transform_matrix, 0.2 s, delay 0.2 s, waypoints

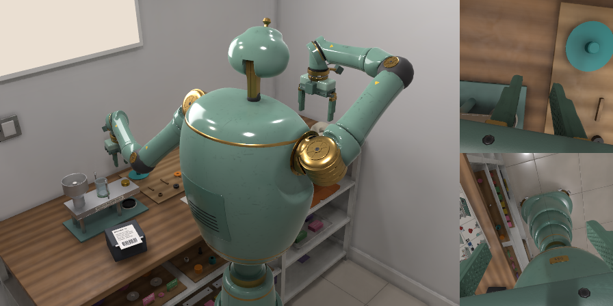R 347 26 477, 0 0 -100, 0 -100 0, 110. L -26 741 144, 3 18 -98, 99 -12 0, 33. Base. Camera -807 -841 1113, 58 66 -48, 74 -67 -3
right matrix: 1.000 0.000 -0.001 0.347 0.000 -1.000 0.001 0.026 -0.001 -0.001 -1.000 0.477; gripper: 0.110
left matrix: 0.120 0.992 0.026 -0.026 0.976 -0.123 0.181 0.741 0.183 0.003 -0.983 0.144; gripper: 0.033
base: 0.000 0.000 0.000

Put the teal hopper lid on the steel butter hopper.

right matrix: 1.000 0.000 -0.002 0.347 0.000 -1.000 0.000 0.026 -0.002 0.000 -1.000 0.477
left matrix: 0.104 0.994 0.030 0.052 0.977 -0.108 0.186 0.778 0.188 0.010 -0.982 0.082
base: -0.001 0.000 0.000
